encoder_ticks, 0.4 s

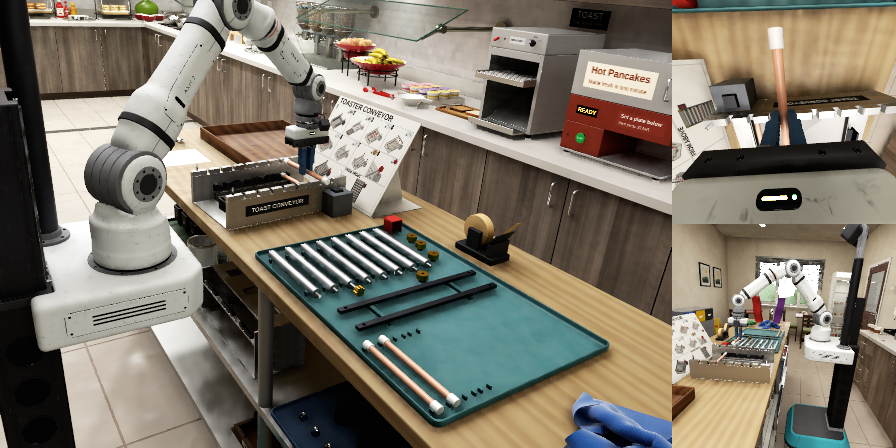R joints -27 37 92 0 52 112, 581 260 147, 0 0 -100, -100 -9 0, 11. Torso joints 582. Base. Camera -152 -1054 635, 50 77 -39, 85 -52 6
1746,2465,3092,2047,2635,3318,11,582,0,0,2048

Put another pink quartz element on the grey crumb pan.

1685,2503,3026,2051,2661,3378,9,582,0,0,2048
